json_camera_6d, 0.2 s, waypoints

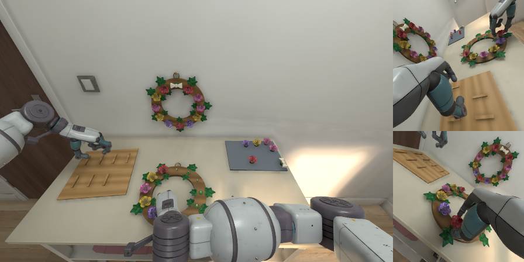R -103 308 595, -3 69 72, -17 -72 68, 23, tips 21 27 154, 22 87 155, 9 54 91. L -439 107 718, 0 79 62, -94 21 -27, 31, tips 24 -23 135, 24 -93 136, 8 -55 93. Base. Head 0 38. Camera 670, 0 -79 -62
{"right": {"position": [-0.103, 0.308, 0.595], "rotation": [-0.984, 0.105, -0.142, -0.174, -0.716, 0.676], "gripper": 0.023, "thumb": [0.021, 0.027, 0.154], "index": [0.022, 0.087, 0.155], "middle": [0.009, 0.054, 0.091]}, "left": {"position": [-0.439, 0.107, 0.718], "rotation": [0.346, 0.579, -0.739, -0.938, 0.212, -0.273], "gripper": 0.031, "thumb": [0.024, -0.023, 0.135], "index": [0.024, -0.093, 0.136], "middle": [0.008, -0.055, 0.093]}, "base": [0.000, 0.000, 0.000], "head": [0.000, 0.665]}

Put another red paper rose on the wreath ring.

{"right": {"position": [-0.103, 0.307, 0.598], "rotation": [-0.984, 0.112, -0.136, -0.175, -0.714, 0.678], "gripper": 0.021, "thumb": [0.021, 0.029, 0.154], "index": [0.022, 0.085, 0.155], "middle": [0.009, 0.054, 0.091]}, "left": {"position": [-0.438, 0.107, 0.718], "rotation": [0.337, 0.581, -0.741, -0.941, 0.207, -0.267], "gripper": 0.030, "thumb": [0.024, -0.023, 0.135], "index": [0.024, -0.093, 0.136], "middle": [0.008, -0.055, 0.093]}, "base": [0.000, 0.000, 0.000], "head": [0.000, 0.665]}
